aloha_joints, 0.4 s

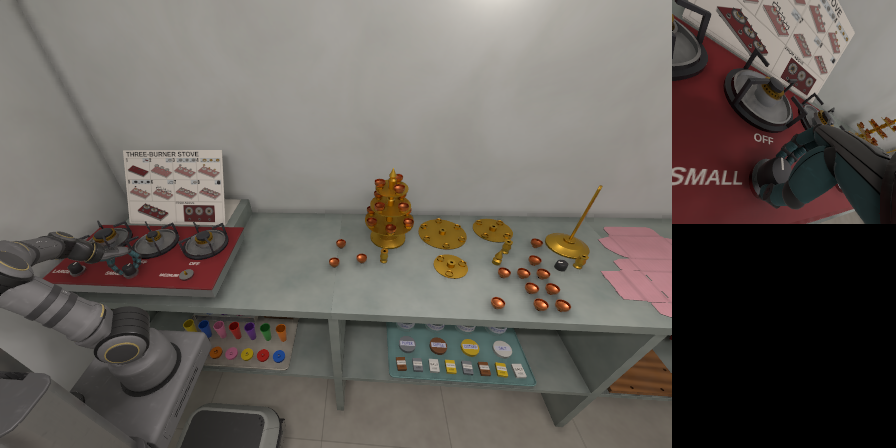R joints 59 -26 104 117 -16 52 94, 353 230 965, 1 0 -100, 80 -60 1, 33, tips 14 14 105, 18 60 105, 4 60 105. Torso joints 533. Base. Camera -296 -562 1678, 78 9 -61, 8 -100 -4
[1.026, -0.450, 1.824, 2.050, -0.273, 0.913, 1.644, 0.41, 0.014, 0.014, 0.105, 0.018, 0.060, 0.105, 0.004, 0.060, 0.105, 0.533, 0.000, 0.000, 0.000]

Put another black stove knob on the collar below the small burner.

[0.978, -0.414, 1.768, 2.028, -0.298, 0.961, 1.630, 0.60, 0.013, 0.008, 0.105, 0.018, 0.069, 0.105, 0.004, 0.070, 0.105, 0.533, 0.000, 0.000, 0.000]
